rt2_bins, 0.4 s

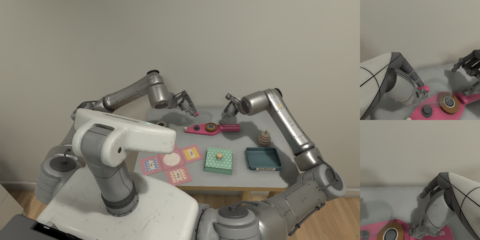R 691 -112 50, 0 53 -85, 100 -4 -3, 46, tips 12 8 135, 16 94 136, 7 47 80, -11 44 71. L 635 13 84, 16 -54 -83, -96 -27 -1, 0, tips 17 -40 133, 17 -62 136, 7 -49 68, -11 -47 60. Camera -146 -220 732, 71 28 -65, 33 -94 -5

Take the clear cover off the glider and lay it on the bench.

0 96 153 131 128 128 139 138 128 127 128 128 128 128 128 128 128 128 128 128 148 181 111 128 128 128 255 128 128 128 128 128 128 128 128 128 128 128 128
